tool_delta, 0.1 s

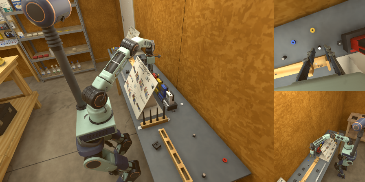R 67 695 1153, 1 100 0, 24 0 -97, 38. Base. Camera 1590, -5 61 79, 100 9 0

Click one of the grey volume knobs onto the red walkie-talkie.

R500501515 B500500500
